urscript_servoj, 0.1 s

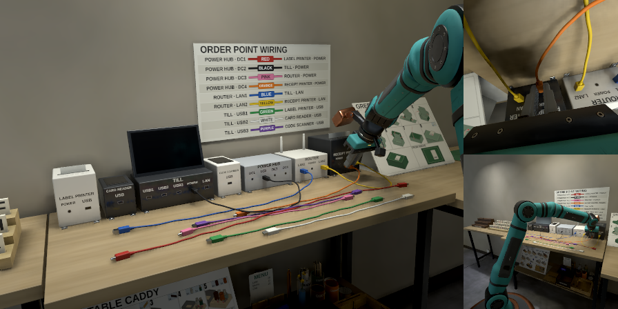R joints 28 21 88 28 44 -50, 890 -361 52, 57 7 -82, -11 99 0, 11. Camera -97 413 330, 93 -32 -19, -34 -94 -5
servoj([0.4916, 0.3738, 1.5318, 0.4913, 0.7693, -0.8787])
rq_move(228)

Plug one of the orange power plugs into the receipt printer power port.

servoj([0.4842, 0.3826, 1.5150, 0.4692, 0.7814, -0.8542])
rq_move(255)
